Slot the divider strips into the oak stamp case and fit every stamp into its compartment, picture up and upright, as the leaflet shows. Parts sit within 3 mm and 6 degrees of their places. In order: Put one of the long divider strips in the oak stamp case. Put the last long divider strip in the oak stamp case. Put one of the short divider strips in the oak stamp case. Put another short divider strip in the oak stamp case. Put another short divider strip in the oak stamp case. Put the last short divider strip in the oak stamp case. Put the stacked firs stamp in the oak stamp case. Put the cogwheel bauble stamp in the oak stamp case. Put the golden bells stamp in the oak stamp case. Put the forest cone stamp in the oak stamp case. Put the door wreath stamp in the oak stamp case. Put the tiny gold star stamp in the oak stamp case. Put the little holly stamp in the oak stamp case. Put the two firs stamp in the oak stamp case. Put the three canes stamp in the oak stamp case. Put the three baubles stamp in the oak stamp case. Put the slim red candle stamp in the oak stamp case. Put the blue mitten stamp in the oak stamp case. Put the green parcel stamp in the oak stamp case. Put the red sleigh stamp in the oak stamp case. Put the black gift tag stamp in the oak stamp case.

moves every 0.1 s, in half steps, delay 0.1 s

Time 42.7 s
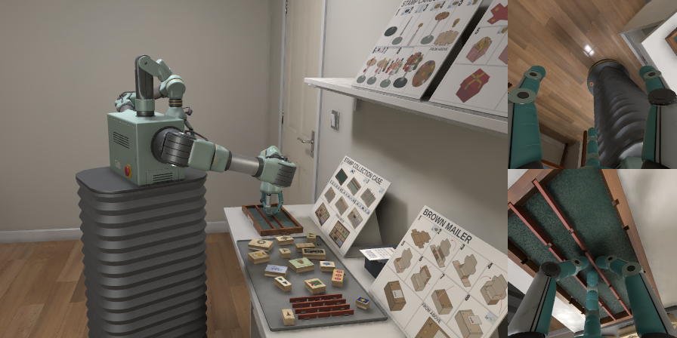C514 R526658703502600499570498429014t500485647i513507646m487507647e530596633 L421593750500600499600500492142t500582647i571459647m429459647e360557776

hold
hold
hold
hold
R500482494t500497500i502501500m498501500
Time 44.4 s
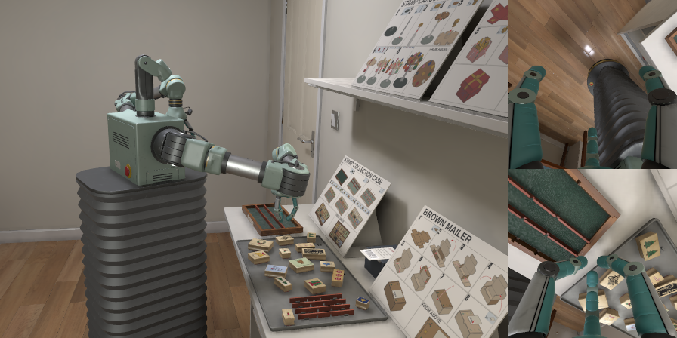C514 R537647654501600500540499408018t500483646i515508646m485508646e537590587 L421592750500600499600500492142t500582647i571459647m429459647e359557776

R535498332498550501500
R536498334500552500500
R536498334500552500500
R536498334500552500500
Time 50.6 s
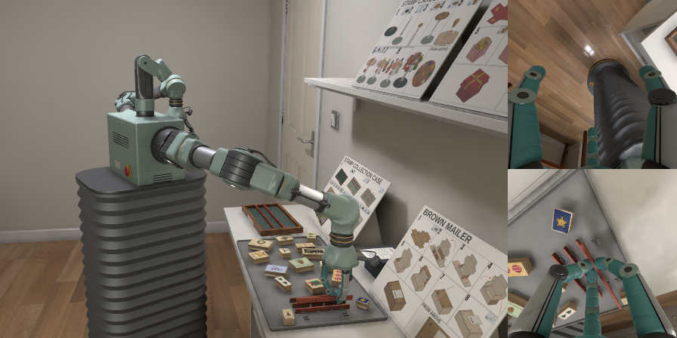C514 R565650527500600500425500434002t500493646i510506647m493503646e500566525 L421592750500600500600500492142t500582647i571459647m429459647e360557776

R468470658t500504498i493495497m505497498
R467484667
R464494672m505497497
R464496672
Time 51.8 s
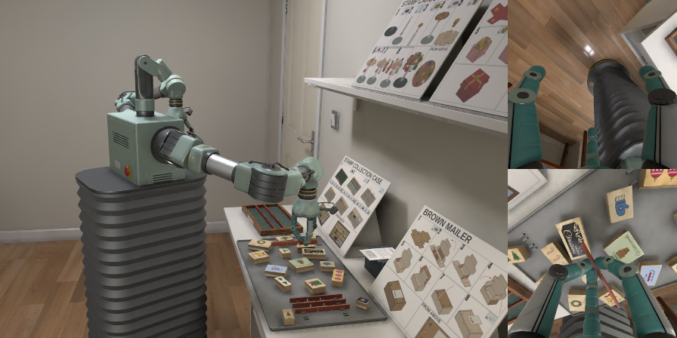C514 R550646606500600500427500432002t500493647i510506647m493503646e517580541 L421592750500600500600500492142t500582647i571459647m429459647e360557776

R466496669500498500500
R464496672
R464496672500498500500
R464496672
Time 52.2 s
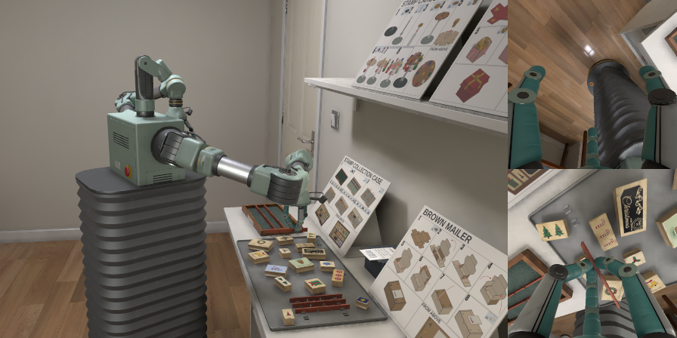C514 R545646633500600500428500431002t500493647i510506647m493503646e529588561 L421592750500600500600500492142t500582647i571459647m429459647e360558776

R466496669502496499500
R466496669
R466496669
R464496670499498498500
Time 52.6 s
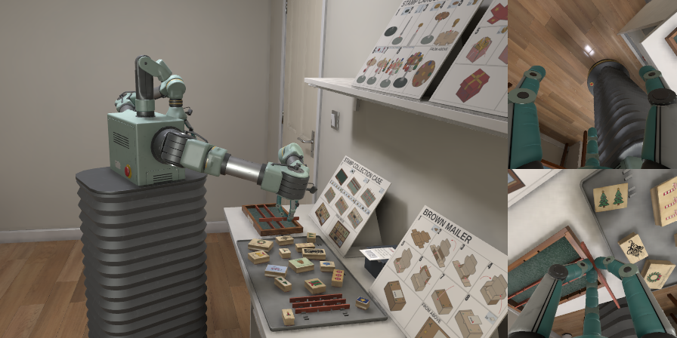C514 R540646660500600500429500430002t500493647i510506647m493503646e536592586 L421592750500600499600500492142t500582647i571459647m429459647e360558776

R464498670
R464496670
R465498668502498499500
R466498663t500506497i492494495m507497496
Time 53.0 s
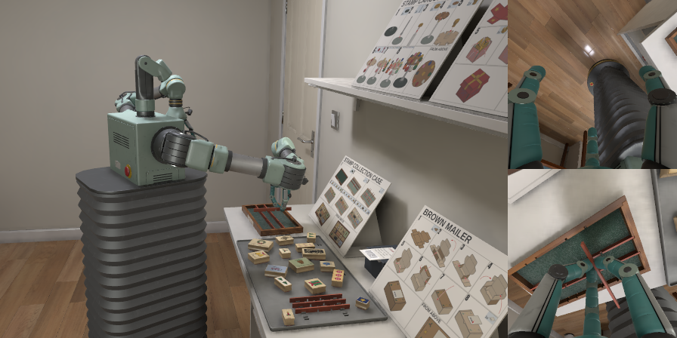C514 R535645687500600499429500429002t500493647i510506647m493503646e536592614 L421593750500600499600500492142t500582647i571459647m429459647e360558776

R468504652502498499500t500507497i491494495m508496496
R473510633i490494494m508496495
R477522609
R483530577e454498585
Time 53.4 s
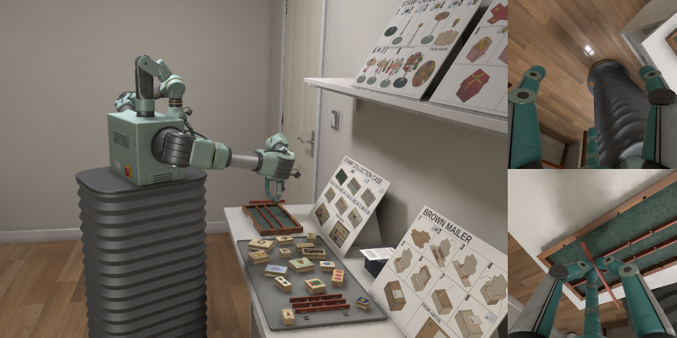C514 R530647712500600500430500429002t500493647i510506647m493503646e529591639 L420593751500600499600500493142t500582647i571459647m429459647e360558776

R489532548e466502557
R495528523e480502530
R498520507
R500514500
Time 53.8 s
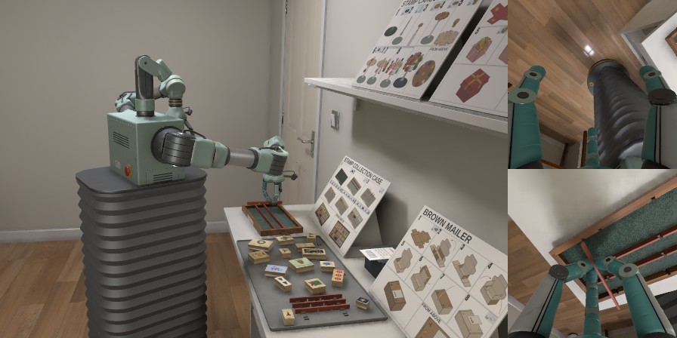C514 R528652720500600500430500429002t500493647i510506647m493503646e523591649 L421592750500600499600500493142t500582647i571459647m429459647e360557776

R499510498
hold
hold
hold
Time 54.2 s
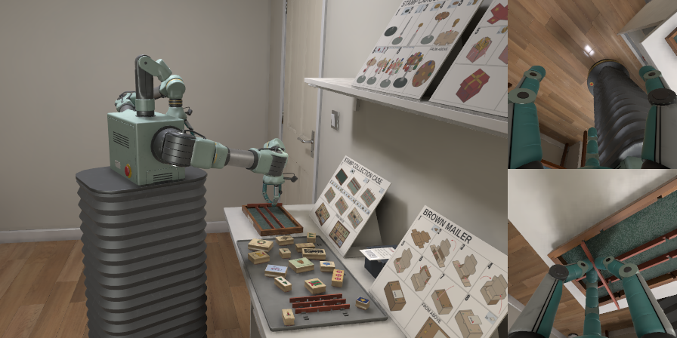C514 R528654721500600500430500429002t500493647i510506647m493503646e523592650 L421593750500600499600500492142t500582647i571459647m429459647e360557776

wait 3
R500498494
hold
R499498492i491493495
Rt500506497i493494496m507497497
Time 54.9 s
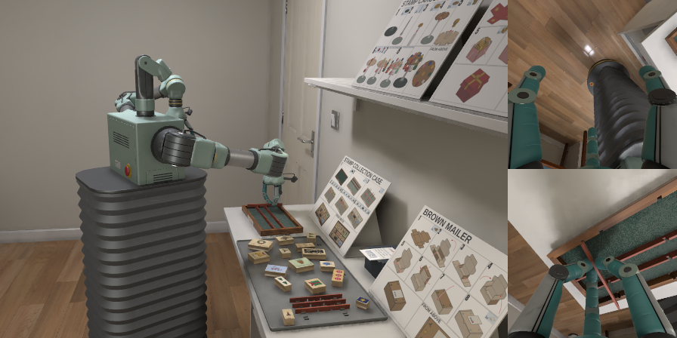C514 R529654720500600500430500429002t500493647i510506647m493503646e523592649 L421593750500600499600500492142t500582647i571459647m429459647e360557776

Rt500505497i494495496m505498497
hold
hold
R499500498494494496500
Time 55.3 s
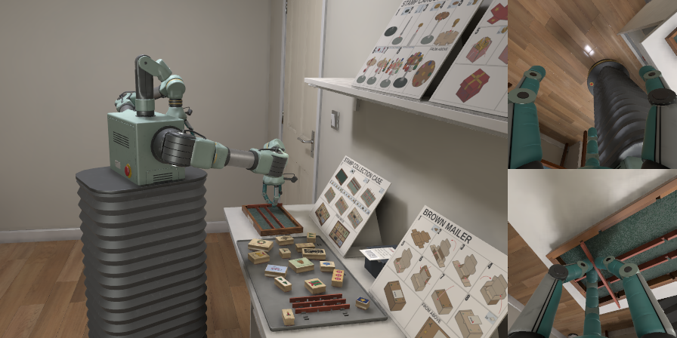C514 R529654720500600500430500429002t500493646i511506647m493503646e523592649 L421593750500600499600500492142t500582647i571459647m429459647e360557776

R498502501489490493500
R496506501487488492500
R496506501489492493500
R497504499
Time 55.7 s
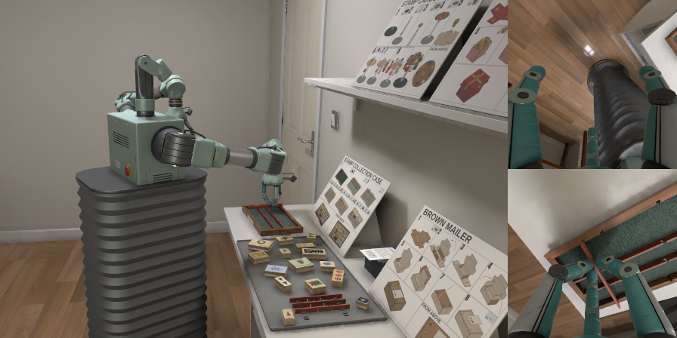C514 R528655720503600495433499425002t500493646i511506647m493504646e522591652 L421593750500600499600500492142t500582647i571459647m429459647e360557776

hold
hold
hold
hold
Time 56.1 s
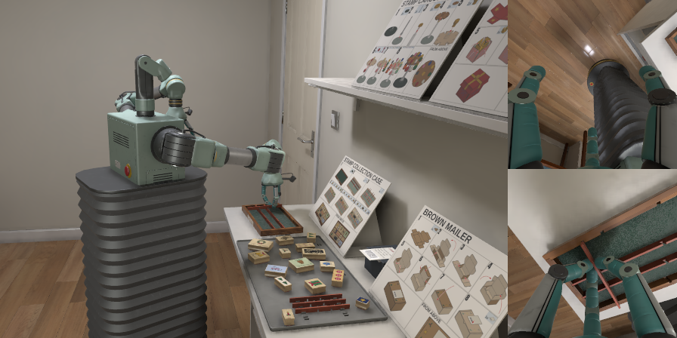C514 R528656720505600493434498425002t500493646i511506647m493504646e520590654 L421592750500600499600500492142t500582647i571459647m429459647e360557776

hold
R499498498501500502500
R501498496
R501500496501502504500
hold
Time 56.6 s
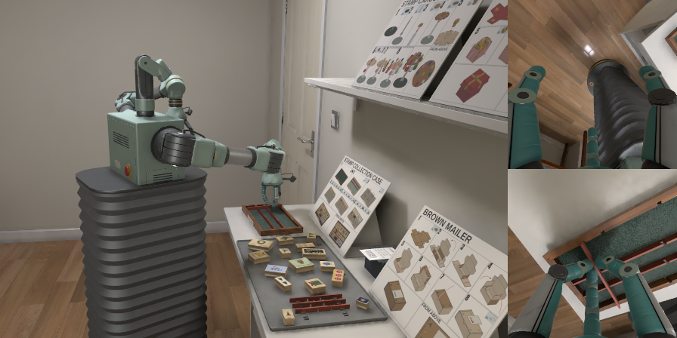C514 R528656720504600493434498425002t500493646i511506647m493504646e520590654 L420593750500600499600500492142t500582647i571459647m429459647e360557776

R499502496
R499506496
R499508496
R499510496
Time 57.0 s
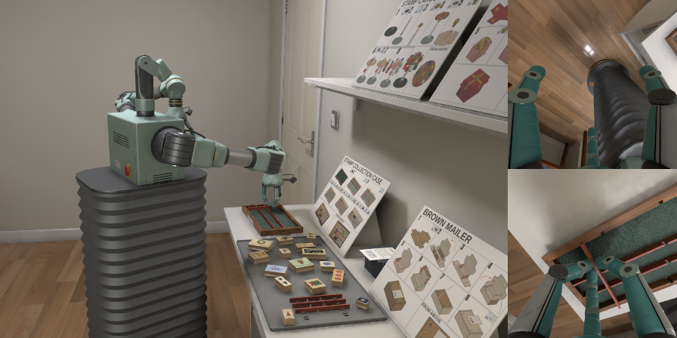C514 R528657720503600494434497425002t500493646i511506647m493504646e520591653 L421592750500600499600500492142t500582647i571459647m429459647e360557776

R499512496
R499512496
R499510496
hold
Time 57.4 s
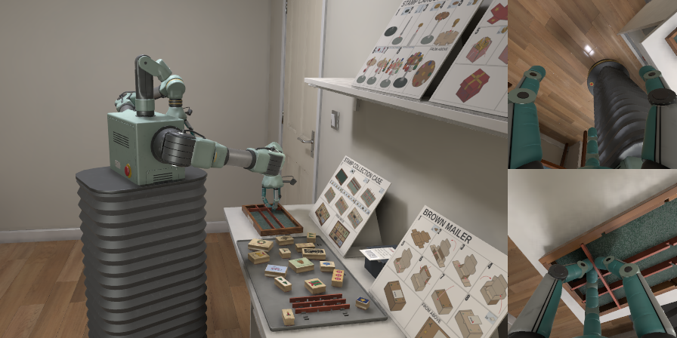C514 R528659720503600494434497425002t500493646i511506647m493504646e520592654 L421593750500600499600500492142t500582647i571459647m429459647e360557776

Ri493494496m506497497
hold
Ri492494496
hold
Rt500504498i494496497m505498498
R501500496t500501499i498499499m502499499
Rt500499500i501500500m499500500
Rt500498500i502501500m498501500
R501498496t500497500i503501500m497502500
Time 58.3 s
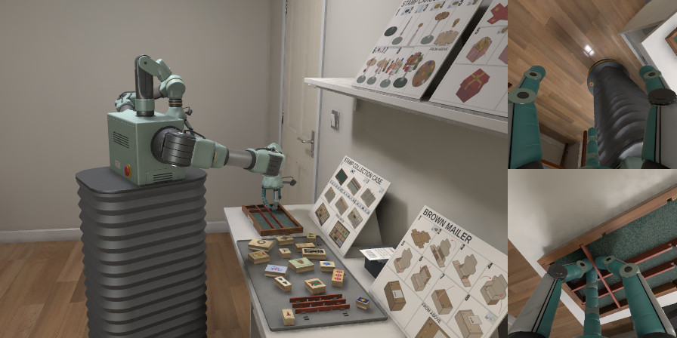C514 R528659720503600494434497425004t500492646i512507647m492503646e520593654 L420593750500600499600500492142t500582647i571459647m429459647e360557776

R499496496t500496500i504502499m496503500
R499492496t500496500i502501499
R499484496t500496500i499500500m496503501
R497478497t500499500i499499500m496504501
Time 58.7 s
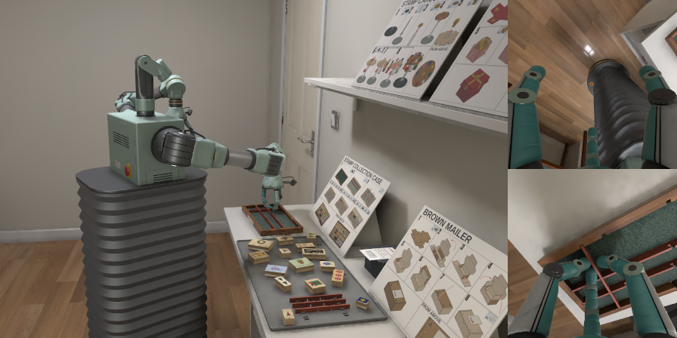C514 R529659720503600494433497425010t500488646i514508646m490504645e520593653 L421593750500600499600500492142t500582647i571459647m429459647e360557776

Rm497503501
Rt500499500m499501500
Ri499500500
hold
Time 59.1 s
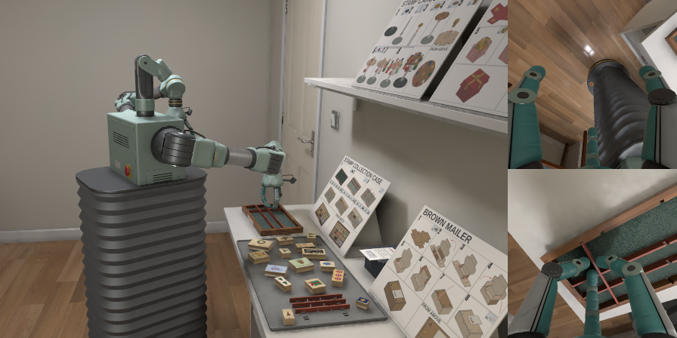C514 R528657720503600494434497425013t500486646i513507647m487507646e520591653 L420592750500600499600500492142t500582647i571459647m429459647e360557776

hold
R501482496t500497501i502501500m498501501
R501466489
R506448466
R510442436t500499500m499501500
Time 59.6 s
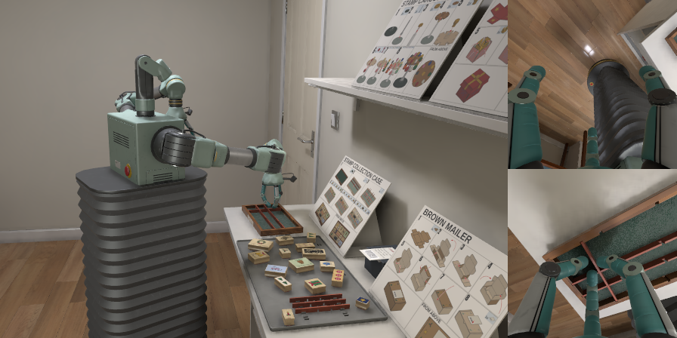C514 R529654720503600494433497425017t500484647i514508647m486508647e521590653 L421593750500600499600500492142t500582647i571459647m429459647e360557776

R520450394
R526464361500502500500e567490372
R529480339e564502348
R531490332501504502500e553508341
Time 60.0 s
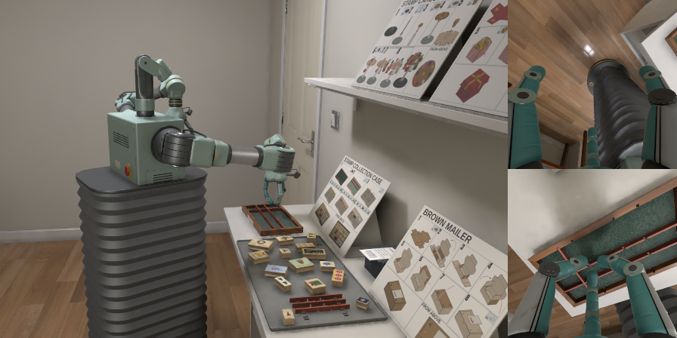C514 R532647704504600494433498426018t500483647i515508647m485508647e530586640 L421592750500600499600500492142t500582647i571459647m429459647e360557776

R530496330e540510335
R530498330501504502500e529502332
R530498330e516502332
R529498328501504502500e505494330
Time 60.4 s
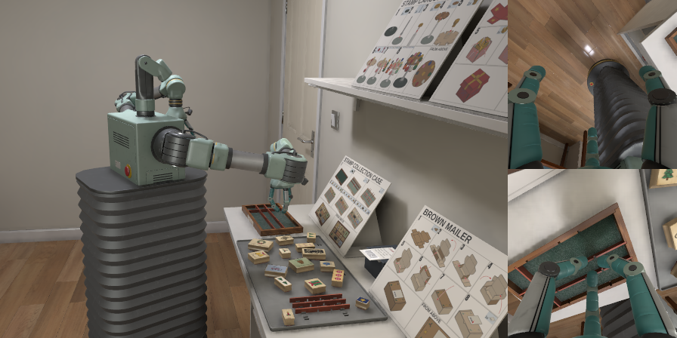C514 R537647677503600495432498427018t500483647i515508647m485509647e537587613 L421592750500600499600500492142t500582647i571459647m429459647e359557776

R531498327e493492332
R532498329503504501500
R532498329
R530498330503504501500
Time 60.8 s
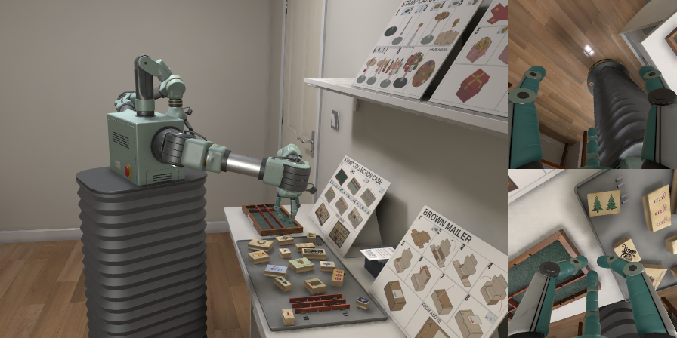C514 R542647650502600496431499428018t500483647i515508647m485509647e537586586 L421593750500600499600500492142t500582647i571459647m429459647e359558776

R530498330
R528498331501504502500
R530498330501504502500
R530498330503504501500
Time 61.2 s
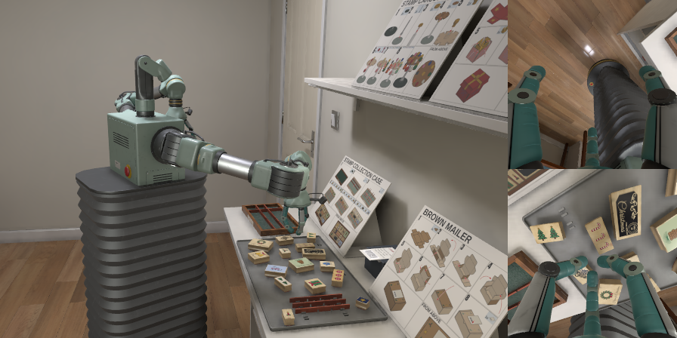C514 R547647624502600497429499429018t500483647i515508647m485509647e529583560 L421592750500600499600500492142t500582647i571459647m429459647e360558776

R530498330503504501500
R530496330
R531496332502504499500
R531496332502504499500
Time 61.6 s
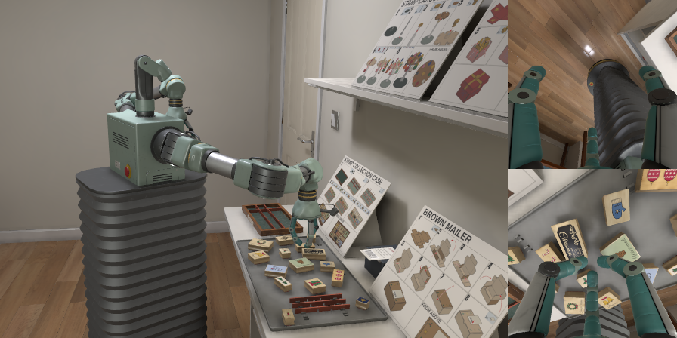C514 R552647597501600498428499431018t500483647i515508647m485509647e516577540 L421592750500600499600500492142t500582647i571459647m429459647e360558776

R531496332502504499500
R530496330500504500500
R530496330500504500500
R529498332
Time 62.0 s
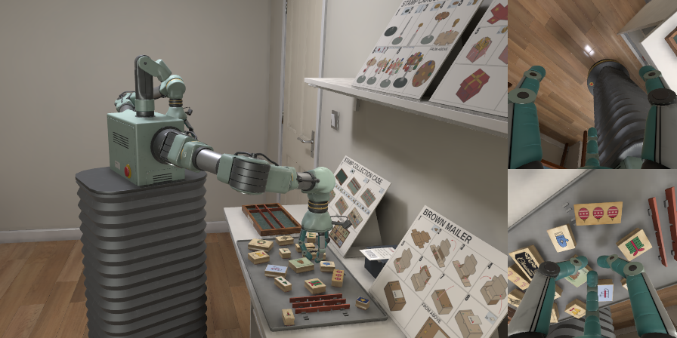C514 R557647570500600499426500432018t500483647i515508647m485509647e504571529 L421592750500600499600500492142t500582647i571459647m429459647e360558776

R528502341500502500500
R524508355500502500500
R519518380
R517526404500502500500
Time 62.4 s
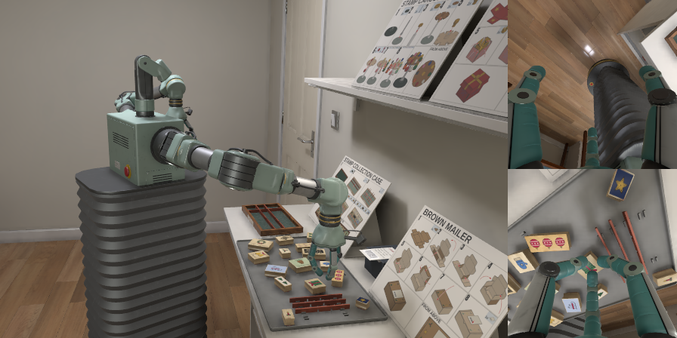C514 R561648546500600500426500433018t500483647i515508647m485509647e498567524 L421592750500600499600500492142t500582647i571459647m429459647e360558776

R510530436
R504530463
R501520483
hold
